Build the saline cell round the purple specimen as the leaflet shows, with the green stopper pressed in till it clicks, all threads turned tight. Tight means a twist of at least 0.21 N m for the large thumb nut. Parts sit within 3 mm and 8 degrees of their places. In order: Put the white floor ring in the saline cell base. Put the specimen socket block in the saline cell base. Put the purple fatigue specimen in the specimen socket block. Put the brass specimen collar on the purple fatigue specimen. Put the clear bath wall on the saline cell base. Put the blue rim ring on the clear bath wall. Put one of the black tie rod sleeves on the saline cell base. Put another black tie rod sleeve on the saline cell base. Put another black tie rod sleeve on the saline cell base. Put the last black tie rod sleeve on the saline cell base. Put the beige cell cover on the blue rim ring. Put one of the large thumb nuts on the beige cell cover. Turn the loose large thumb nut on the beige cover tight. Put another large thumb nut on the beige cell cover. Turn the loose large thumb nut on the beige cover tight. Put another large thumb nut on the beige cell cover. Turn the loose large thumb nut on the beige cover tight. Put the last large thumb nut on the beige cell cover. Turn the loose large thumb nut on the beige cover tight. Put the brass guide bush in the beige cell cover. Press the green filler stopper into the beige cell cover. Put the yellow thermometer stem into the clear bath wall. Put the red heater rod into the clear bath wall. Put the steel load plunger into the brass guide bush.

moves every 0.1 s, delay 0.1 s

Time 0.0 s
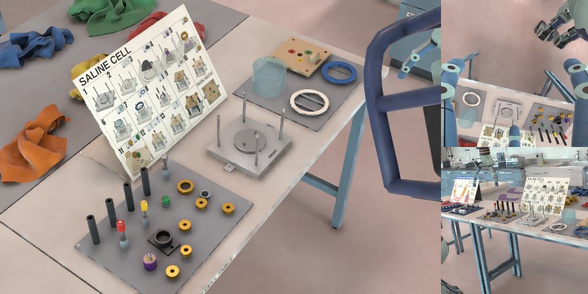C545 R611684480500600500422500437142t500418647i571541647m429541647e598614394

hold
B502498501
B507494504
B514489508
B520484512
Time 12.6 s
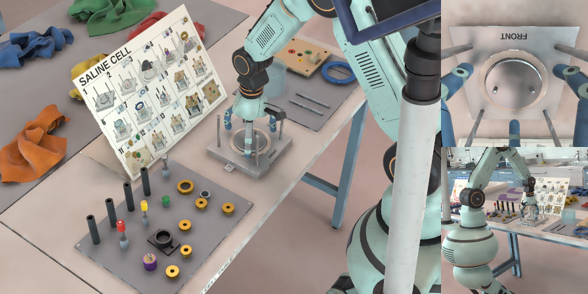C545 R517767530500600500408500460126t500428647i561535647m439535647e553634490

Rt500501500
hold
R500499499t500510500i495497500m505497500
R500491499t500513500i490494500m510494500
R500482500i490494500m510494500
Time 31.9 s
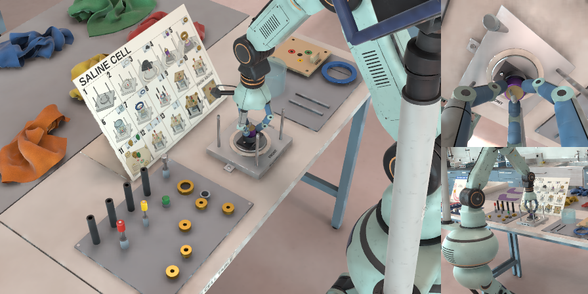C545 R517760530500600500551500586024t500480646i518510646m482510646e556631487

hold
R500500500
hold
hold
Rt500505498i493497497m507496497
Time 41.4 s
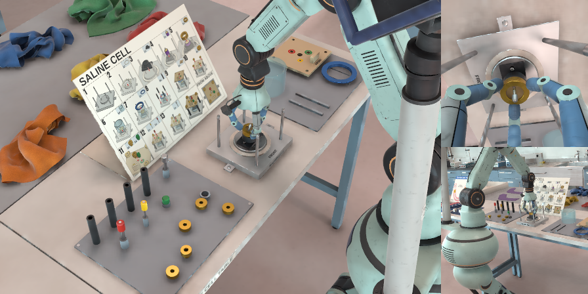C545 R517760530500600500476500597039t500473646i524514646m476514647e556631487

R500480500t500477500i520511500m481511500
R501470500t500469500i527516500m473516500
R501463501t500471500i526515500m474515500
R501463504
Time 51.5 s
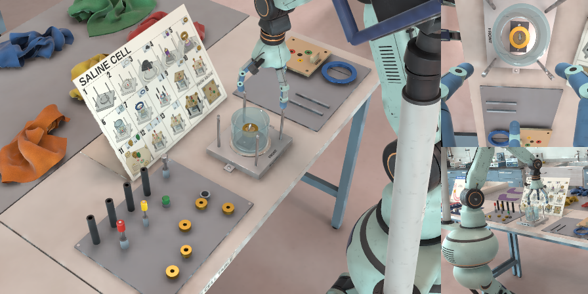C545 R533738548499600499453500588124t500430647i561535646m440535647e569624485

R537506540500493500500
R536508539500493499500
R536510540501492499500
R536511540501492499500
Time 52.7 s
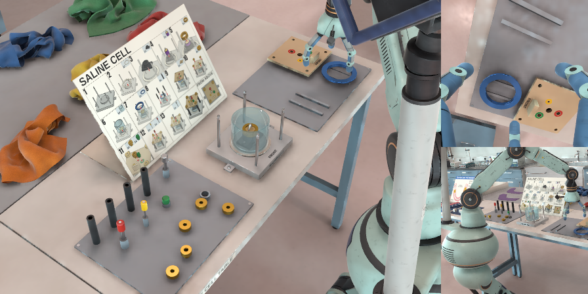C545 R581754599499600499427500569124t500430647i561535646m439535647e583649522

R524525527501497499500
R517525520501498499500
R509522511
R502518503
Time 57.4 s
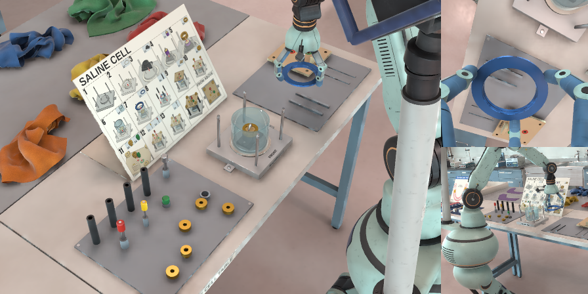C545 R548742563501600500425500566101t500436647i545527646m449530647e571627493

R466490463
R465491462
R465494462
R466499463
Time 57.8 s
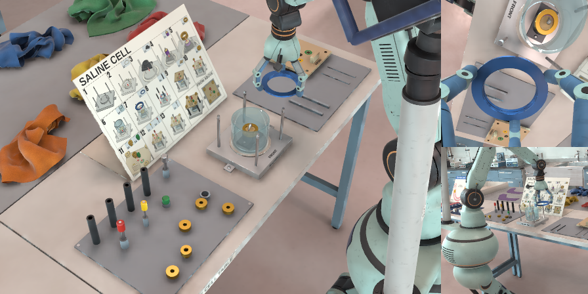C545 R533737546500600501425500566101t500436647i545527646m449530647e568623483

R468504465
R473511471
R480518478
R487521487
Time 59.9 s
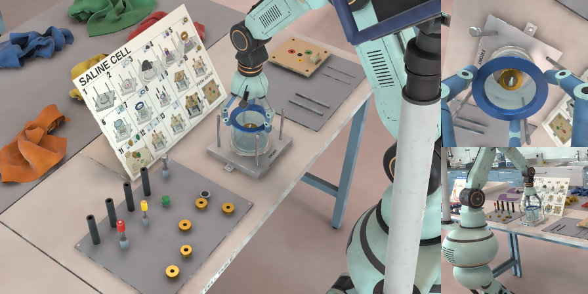C545 R515751530500600499425500566101t500436647i545527646m449531647e559628484

Rt500509500i489494499m511494500
R500499500t500503500i496498500m504498500
Rt500499500i501501500m499500500
R500497500t500497500i503502500m497501500
R500492500t500495500i504502500m495502500
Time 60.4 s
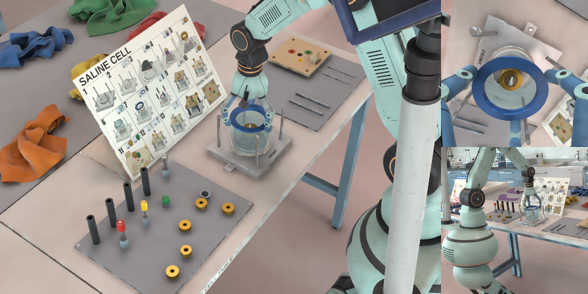C545 R516751530500600499425500566104t500435647i547528647m448532647e559627484

R500488500t500491500i514508500m490505500
R500491500t500496500i512506500m493503500
Rt500499500m496501500
Rt500503500i502501500
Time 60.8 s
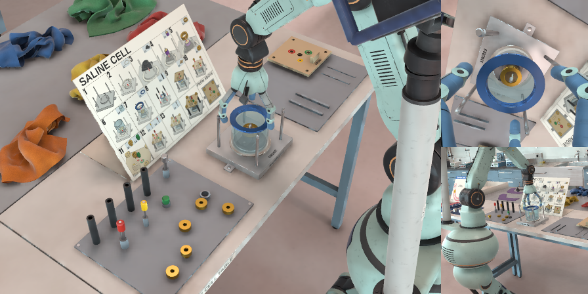C545 R516747530500600499425500566124t500428647i559534647m440535647e560626482

hold
R500499500t500511500i495497500m504497500
R500491500t500513500i490494500m510494500
R499482499
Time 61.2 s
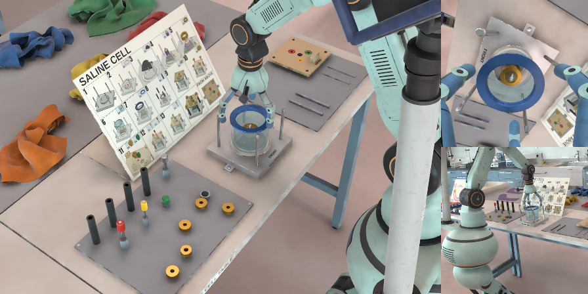C545 R515746530500600499425500566111t500438647i556532647m444532647e561626482

R495476496t500506500i490494500m510495500
R488476492500499499500t500503500i490494500m510494500
R477480485500498499500t500503500i490494500m510494500
R468487479500498500500t500505500i490494500m510494500
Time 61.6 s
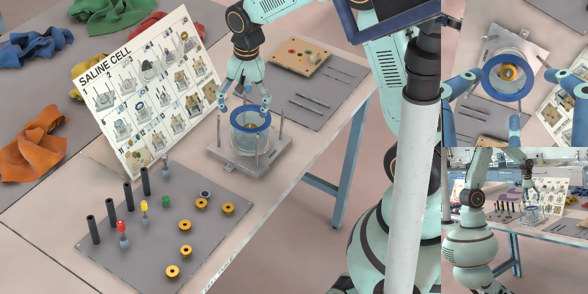C545 R510736527501600500424501565089t500445647i544525647m456525647e562623477

R460494474500497500500t500507500i490494500m510494500
R457499471500497500500t500508500i490494500m511494500
R456502470500496501500t500510500i490494500m511494500
R456504470499496501500t500512500i489494500m511494500
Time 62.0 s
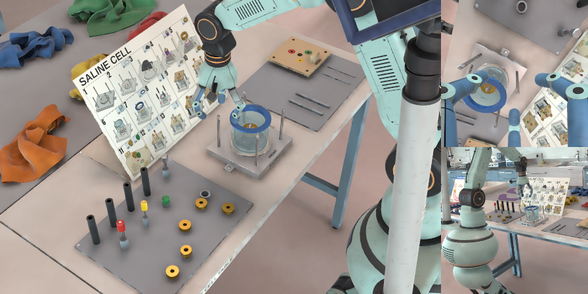C545 R492734515501600500421501562065t500454647i532519647m468519647e555626475

R455505471499496501500t500512500i489494500m511494500
R456507471500496501500t500512500i495497500m505497500
R456508470500496501500t500513500i495497500m505497500
R456509470500496501500t500502499i497498499m503498499
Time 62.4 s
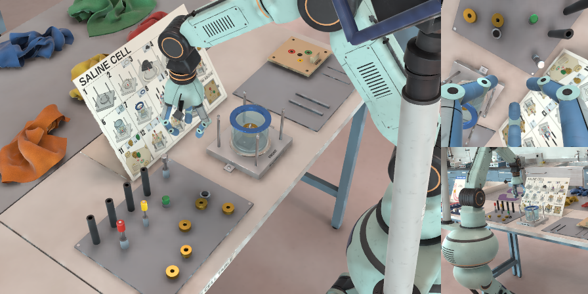C545 R472737502501600500418500557041t500469647i524514647m476514647e543633473

R457510472500496501500t500504498i491495497m509495497
R460512474500497501500t500502499i498499499m502499499
R467515478500498501500t500508499i495497498m505497498
R475516484500498501500t500510498i492495497m508495497
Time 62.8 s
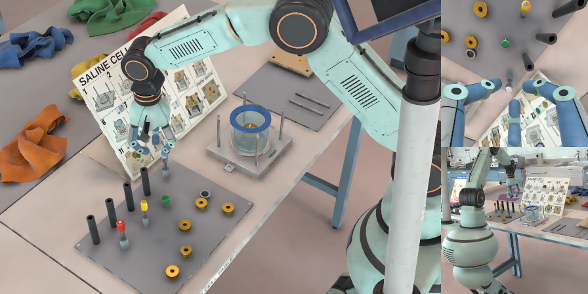C545 R455743491501600501415500553030t500473646i518511645m482511645e531642470

R486517491t500502501i502501501m498501501
R495516497t500499501i500500501m500500501
R499509500t500497502i507504503m493504503
R500503500
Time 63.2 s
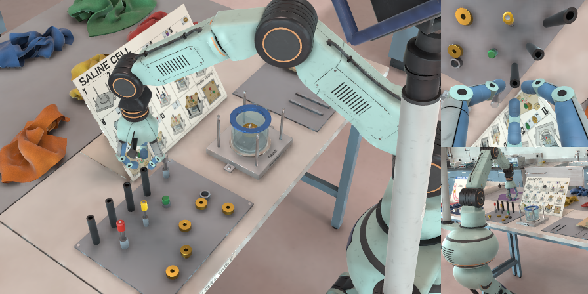C545 R451749488500600500415500552027t500476646i517510646m483510646e527647469

hold
hold
R500508500
R500516499
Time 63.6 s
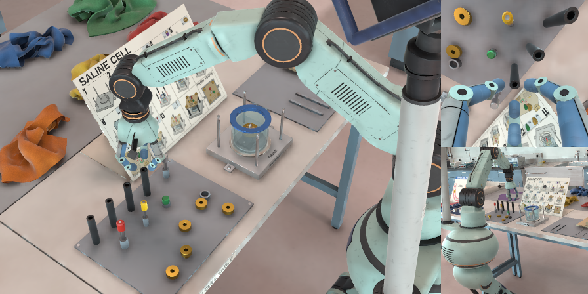C545 R451750488500600500415500552032t500476647i521512647m479512647e527647469

R499518499
R500514500
R500508500
hold
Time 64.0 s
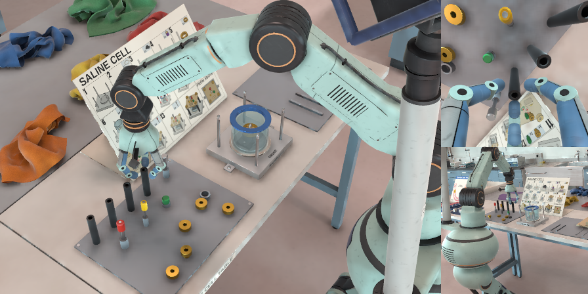C545 R451756488500600500415500552032t500476647i521512647m479512647e525649470

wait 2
Rt500505500i496497500m505497500
hold
Rt500505500i495497500
Rt500505500i495497500m505497500
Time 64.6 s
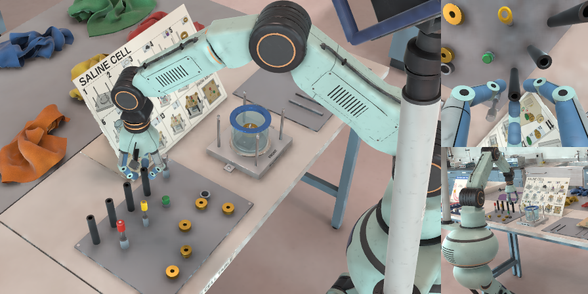C545 R451756488500600500415500552024t500480647i518510647m483510647e525649470

Rt500505500i495498500m505497500
Rt500505500i495497500m505497500
Rt500505500i495497500m505497500
Rt500502499i497498498m504498498
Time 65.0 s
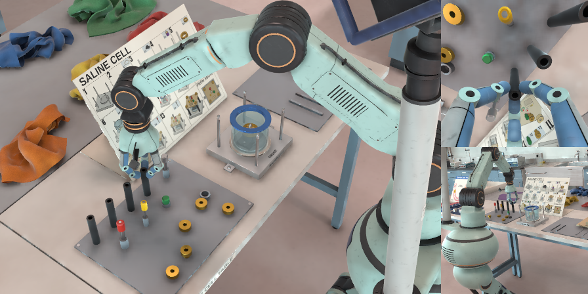C545 R451756488500600500415500552015t500485647i514508647m487508647e525649470

Rt500507496i491495494m510495494
Rt500511494i485491490m515491490
R500496500t500513493i483491489m516491489
R500487500i483491490m516491490
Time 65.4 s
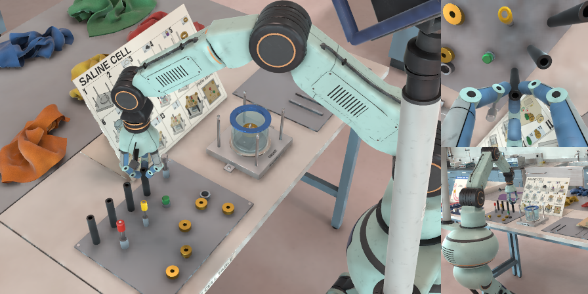C545 R451756488500600500415500552012t500486646i513507646m488506646e525649470

R501477501m515492491
R502470502
R507466507m515493491
R515463515
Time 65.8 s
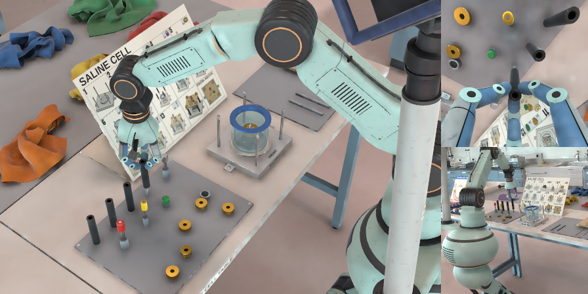C545 R452745489500600500415499552011t500486646i513507646m489506646e530644469

R523465523
R528469529
R531475531
R533479534
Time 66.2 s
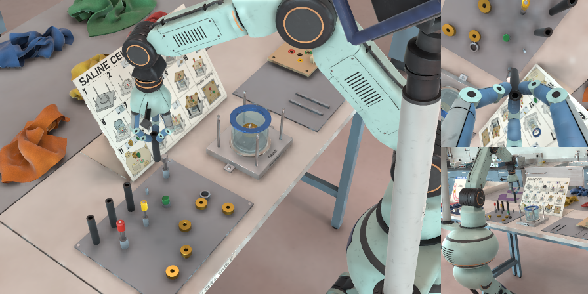C545 R462731499499600500415499552011t500487646i513507646m489506646e541634472

R534482535
R534484535500500499500
R535486536
R534488535
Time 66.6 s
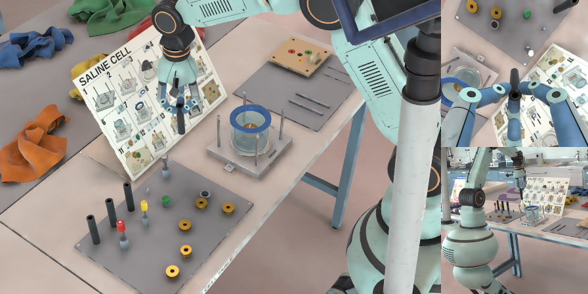C545 R477723514499600500415499552011t500487646i513507646m489506646e551629476

R535489536
R536490536
R536491537
R535493537
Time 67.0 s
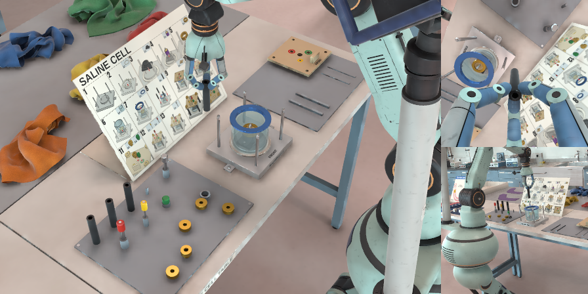C545 R493718530499600500415500552011t500487646i513507646m489506646e559626479

R535495536i484490490m516494491
R533499534500500499500
R529504530
R523510524
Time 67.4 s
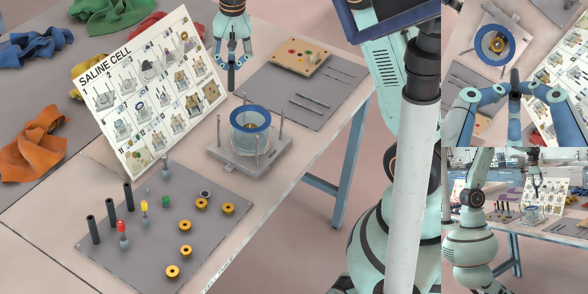C545 R508717545500600499415500552011t500487646i513507646m489506646e563626483

R516514517
R508515508
R503513502
R500506500
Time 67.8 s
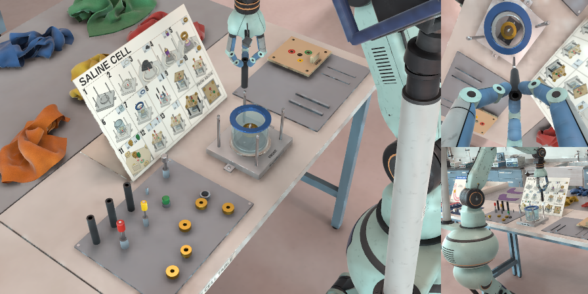C545 R514723551500600499415500552011t500487646i513507646m489507646e563627486

hold
hold
hold
R500501500499500500500
R501503501498500501500
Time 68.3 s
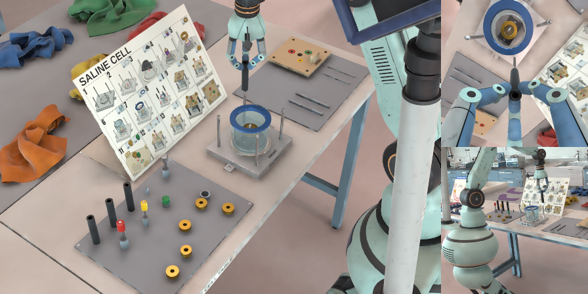C545 R514724551500600500415500552011t500487646i513507646m489507646e563627487

R501505502497500501500
R501506501
R500506500
R500506500
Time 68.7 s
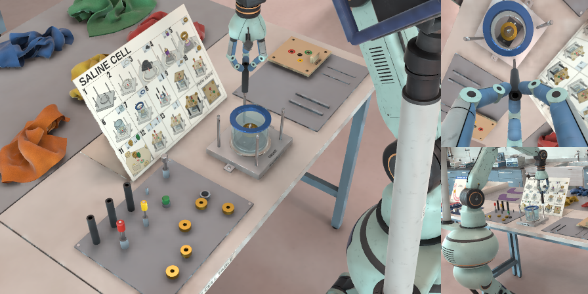C545 R514726552499600496415501552011t500487646i513507646m489507646e562628488

R500504500
R500502500
hold
hold
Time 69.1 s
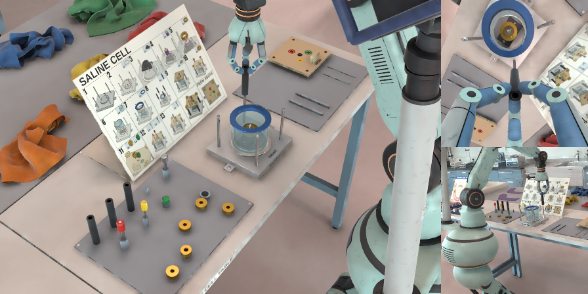C545 R514727552499600497415501552011t500487646i513507646m489507646e562629489

R500508500
R500518500
R500525500i483491490m515493492
R500530499
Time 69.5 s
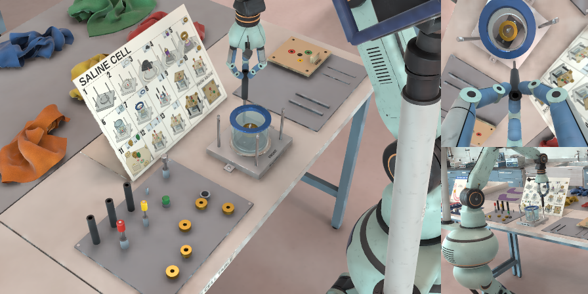C545 R514734551499600496415501552011t500487646i513507646m489507646e560630491

R500533500
R500532500
R500528500
R500524499
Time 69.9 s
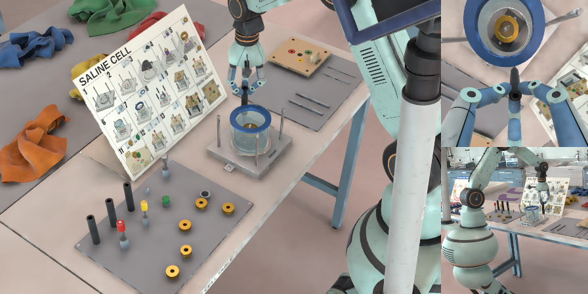C545 R514748551499600496415501552011t500487646i513507646m489506646e557635495

R500517499
R500511500
R500505500
hold
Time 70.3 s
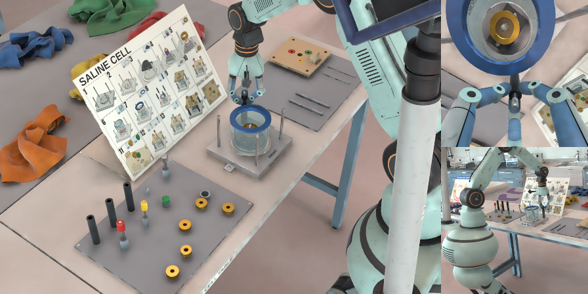C545 R514753551499600497415501552011t500487646i513507646m489506646e555637497

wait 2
Rt500506497i491495495m508497496
R500500500t500499500i499500500m501500500
Rt500498500i502501500m498501500
R500498500t500496500i503502500m496502500
R500490501t500492500i507504500m492505500
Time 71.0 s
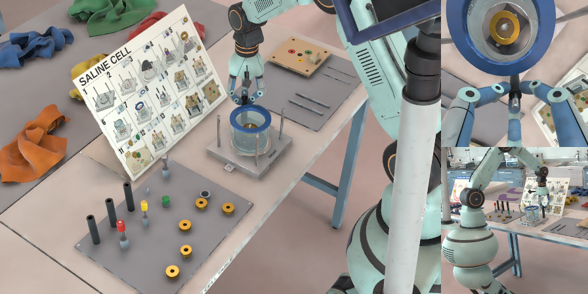C545 R514753551499600497415501552016t500484646i515508646m487507646e556637496

R500480501t500491500i507504500m492505500
R500472500t500494500i505503500
R499469498i502501500m497502500
R493472493
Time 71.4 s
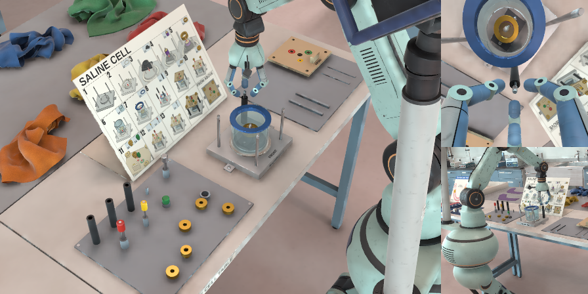C545 R514742551499600497415501552032t500476646i521512646m479512646e558632493

R486480485500501500500
R477488476
R471492469500502500500
R466495463500502500500
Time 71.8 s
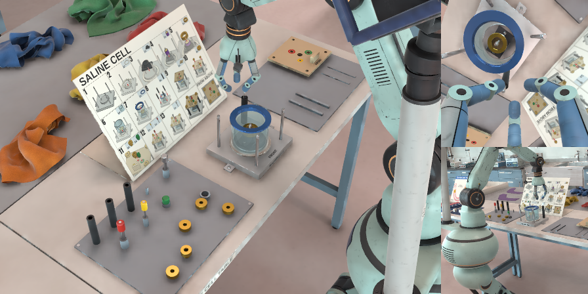C545 R505735542499600497416501554032t500476646i521512646m479512646e557630487

R464497461500502500500
R462498460500503500500
R462499460500503500500
R462500459500503500500
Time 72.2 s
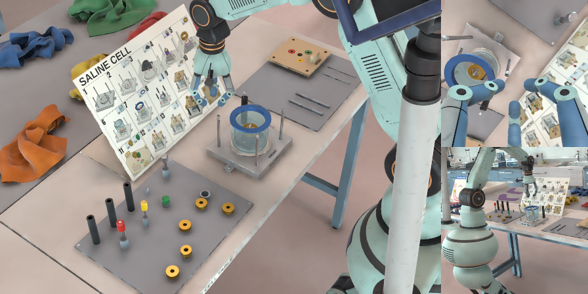C545 R489734524500600498418501557032t500476646i521512646m479512646e552630480

R463500460500503500500
R462501460500503501500
R463502460500503501500
R463503460500503500500
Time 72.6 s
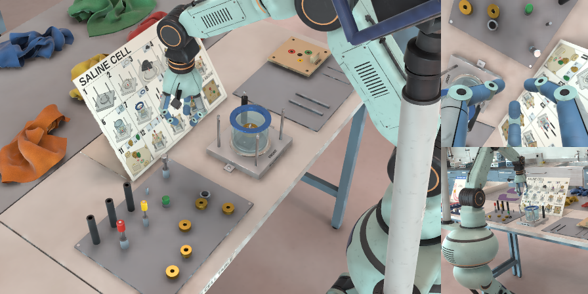C545 R472735507500600499421501561032t500476646i521512646m479512646e544633475

R462503460500503500500
R462505460500503501500
R463507461500503501500
R464510462500502500500
